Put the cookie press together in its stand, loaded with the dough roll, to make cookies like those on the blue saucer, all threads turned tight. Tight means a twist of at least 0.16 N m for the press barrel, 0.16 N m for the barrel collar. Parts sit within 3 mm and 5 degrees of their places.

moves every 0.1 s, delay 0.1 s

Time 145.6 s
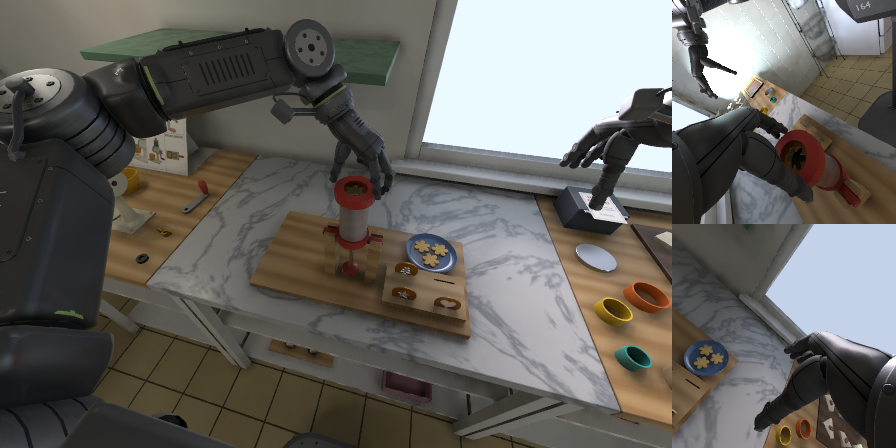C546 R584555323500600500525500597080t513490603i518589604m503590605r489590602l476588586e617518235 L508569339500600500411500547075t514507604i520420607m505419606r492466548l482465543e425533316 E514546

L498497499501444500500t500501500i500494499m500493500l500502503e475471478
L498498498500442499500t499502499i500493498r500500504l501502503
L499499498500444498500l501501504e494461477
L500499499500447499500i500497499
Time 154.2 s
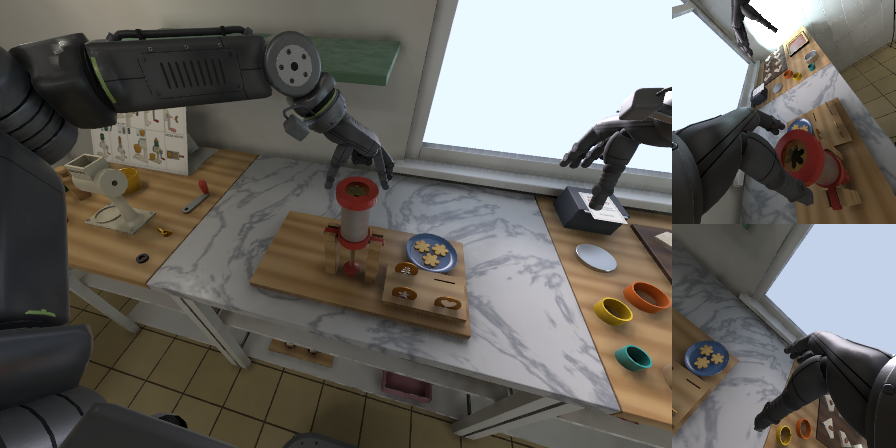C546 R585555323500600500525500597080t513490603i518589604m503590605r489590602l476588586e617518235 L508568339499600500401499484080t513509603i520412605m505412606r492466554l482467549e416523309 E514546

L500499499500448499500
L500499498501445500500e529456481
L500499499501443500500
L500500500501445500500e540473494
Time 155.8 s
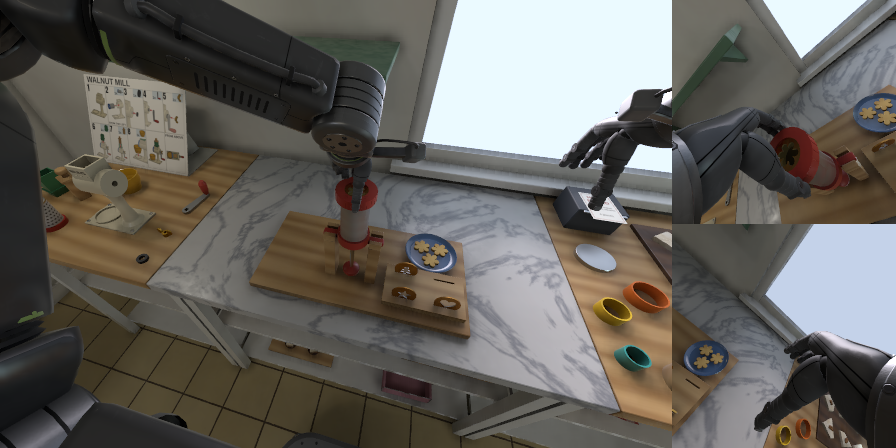C546 R584555323500600500525500597080t513490603i518589604m503590605r489590602l476588586e617518235 L508572339500600500488500401072t513503604i519417606m505420605r492466556l482467550e434502301 E514546

L498500499500549500500t501461496i499520501m500516498
L498499499500551499500t501458493i499519500m500520497r500500497
L499499500500549499500t501459493i499520500m500522497l501500498
L499499500500546499500i498521500r500500498
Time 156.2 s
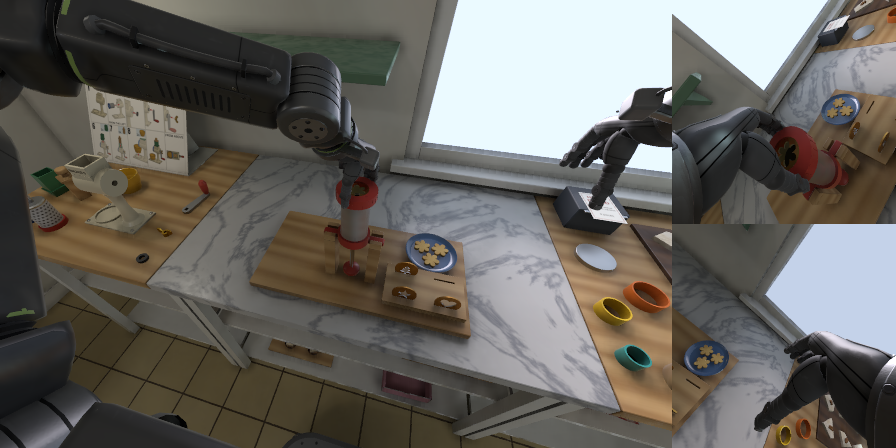C546 R584555323500600500525500597080t513490603i518589604m503590605r489590602l476588586e617518235 L508572339499600500441499419066t513499605i520421606m505420605r492466554l482467548e421510303 E514546

L499499500500544499500r500500498l501500498
L499499499500541499500r500500498l500500498e494532514
L500499499500537499500
L500499499500525499500t497460493r500500498l500500498
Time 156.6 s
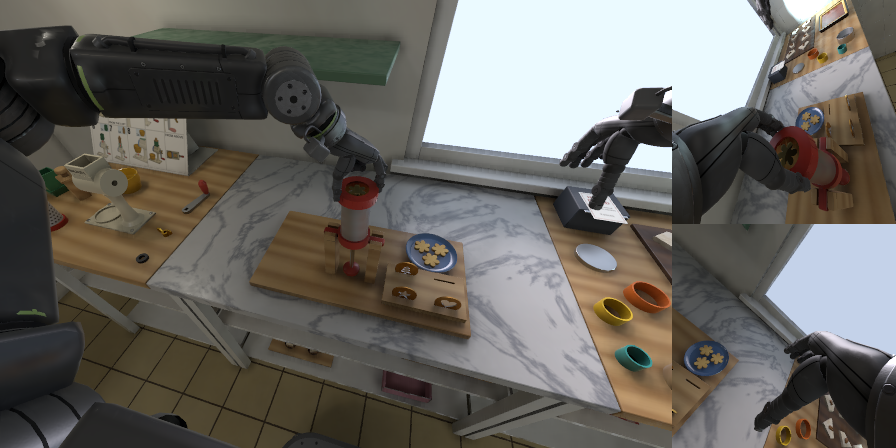C546 R585555323500600500525500597080t513490603i518589604m503590605r489590602l476588586e617518235 L508572339499600500405499470065t516499605i519421606m504421605r492466551l483467546e416522308 E514546

hold
Lt494459493m502521497r500499498
hold
hold
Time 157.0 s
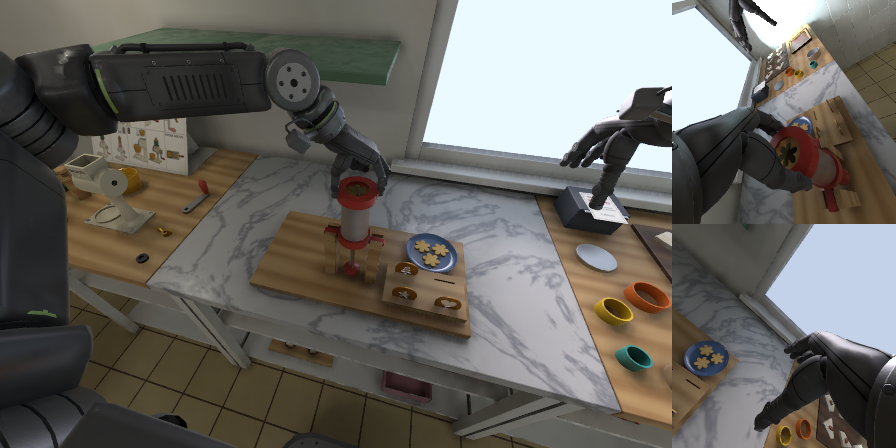C546 R584555323500600500525500597080t513490603i518589604m503590605r489590602l476588586e617518235 L508572339500600500400500490065t517499605i519421606m503421605r492466549l482467544e416526310 E514546

Lt494459493i500521500m502521497r499499499l500499499
hold
Lt493459492
L501499499
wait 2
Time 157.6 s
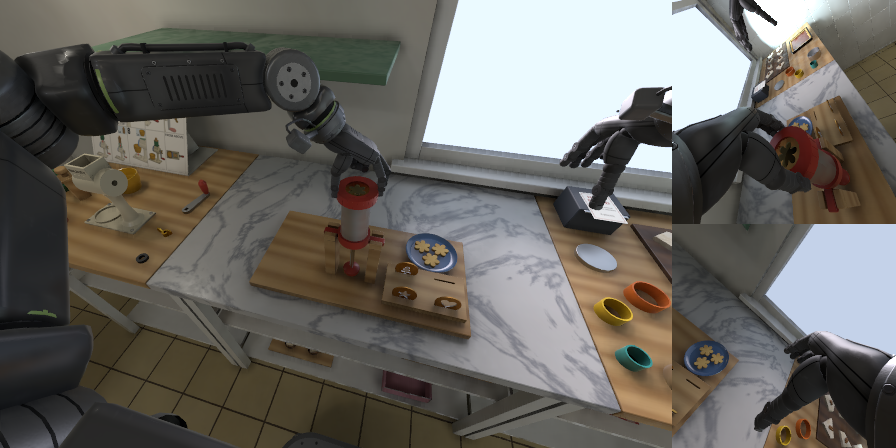C546 R585555323500600500525500597080t513490603i518589604m503590605r489590602l476588586e617518235 L508572339500600500401500490065t515499605i520421606m504421605r491465547l482466543e416526310 E514546

hold
Lt495479499i500510500m501511499
L500499498500501499500t501500500i500500501m500501500
Lt500501500i500499500m500499500
L500497498t500501500i500498500m500498500
L500485499500501500500t499500500i500498500m500497500
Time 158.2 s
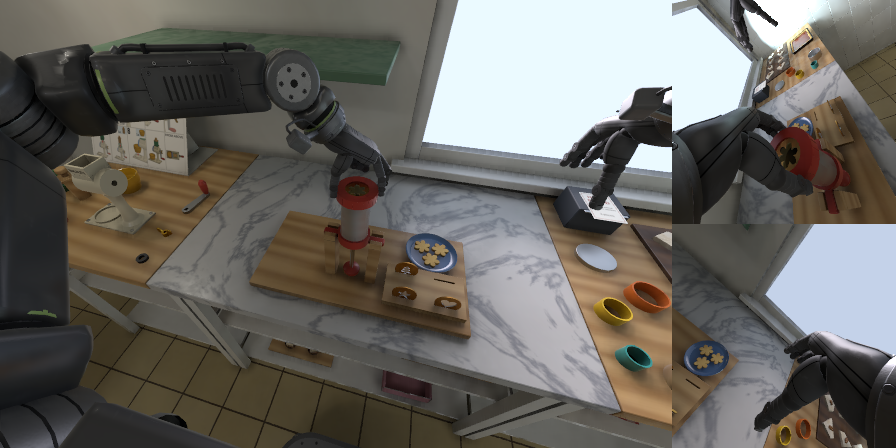C546 R584555323500600500525500597080t513490603i518589604m503590605r489590602l476588586e617518235 L508572339500600500401500490070t516503604i520420606m504420605r491465547l482466543e416526310 E514546

L497471498500499500500t499501500i500497500m500497500e502488496
L485461493500492500500t499507499i500494499m501491500r500501502l500501503e489482486
L471460487500483500500t498507499i500494499r500501505e475480476
L460464483500476500500i500495499l500501505e465483468
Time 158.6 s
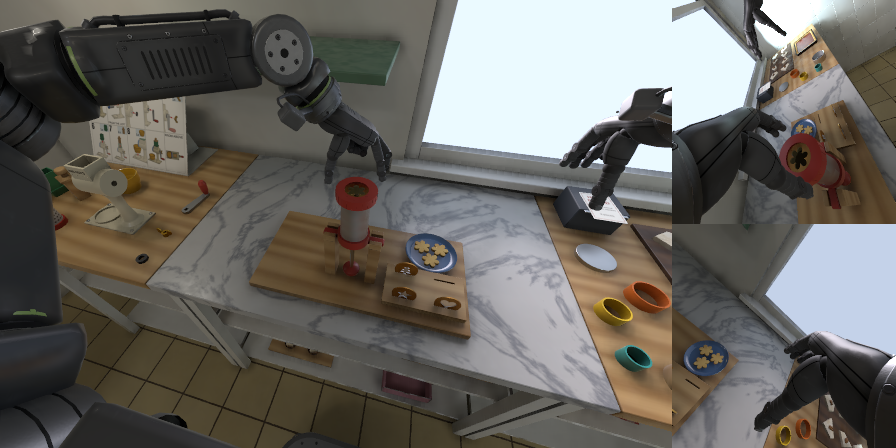C546 R584555323500600500525500597080t513490603i518589604m503590605r489590602l476588586e617518235 L505562338500600500401500485080t515507604i520414605m504413606r491465549l482466544e414523307 E514546

L456471481500473500500
L461479484500476500500t499501500r500500502l501500503
L470486488500482500500r500500502
L483492493499489501500
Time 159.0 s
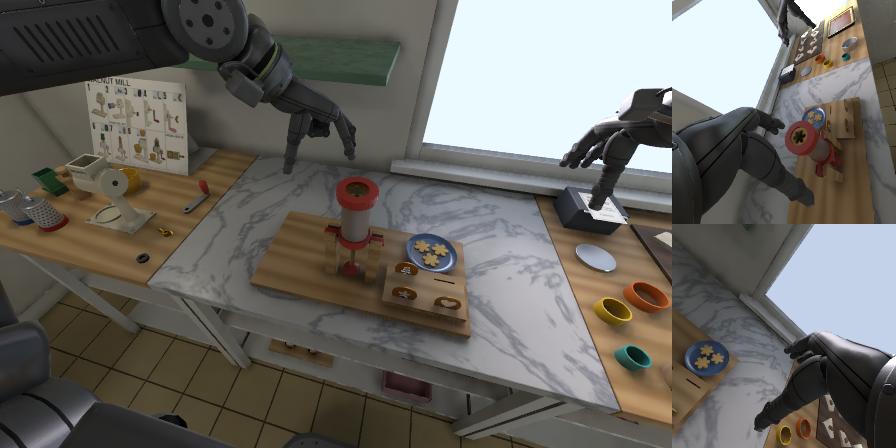C546 R585555323500600500525500597080t513490603i518589604m503590605r489590602l476588586e617518235 L491552332501600501410501456080t513511603i520411604m505410605r491466553l482467549e402519296 E514546

Lr500500502l500500501
hold
L500499498500500500500
hold
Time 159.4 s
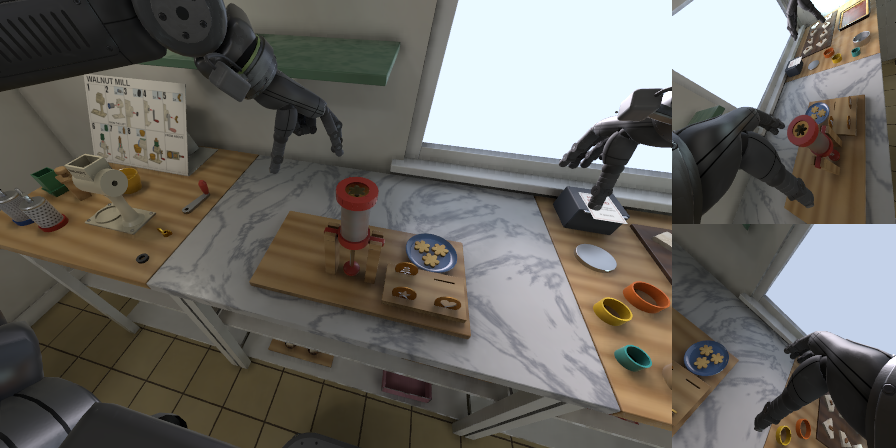C546 R585555323500600500525500597080t513490603i518589604m503590605r489590602l476588586e617518235 L488551331500600500414500449080t513511603i520411604m505410605r491466555l482467550e399518293 E514546

hold
L499500499
hold
hold
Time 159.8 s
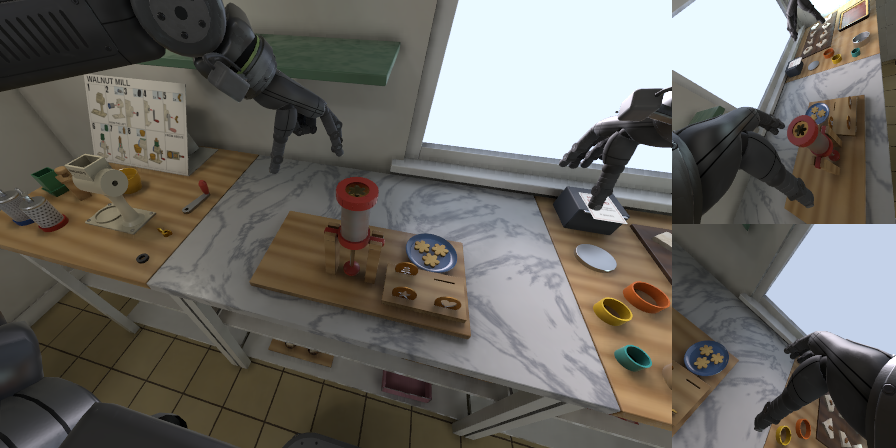C546 R585555323500600500525500597080t513490603i518589604m503590605r489590602l476588586e617518235 L488551331500600500414500450080t513511603i520411604m505410605r491466555l482467550e399519293 E514546

hold
hold
hold
hold
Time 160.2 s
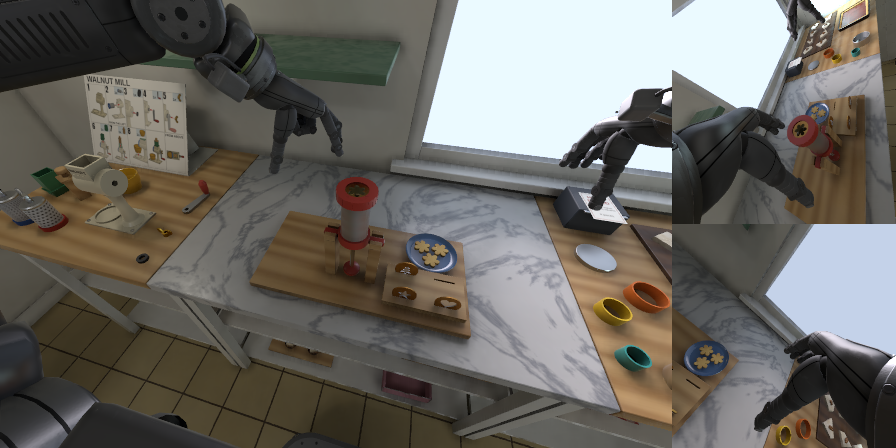C546 R585555323500600500525500597080t513490603i518589604m503590605r489590602l476588586e617518235 L488551331500600500414500450080t513511603i520411604m505410605r491466555l482467550e399519293 E514546

hold
hold
hold
hold
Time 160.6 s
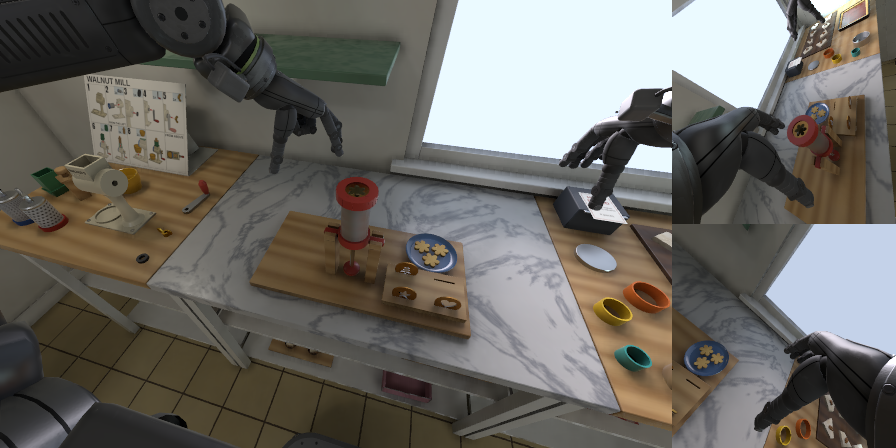C546 R585555323500600500525500597080t513490603i518589604m503590605r489590602l476588586e617518235 L488551331500600500414500450080t513511603i520411604m505410605r491466555l482467550e399519293 E514546

done
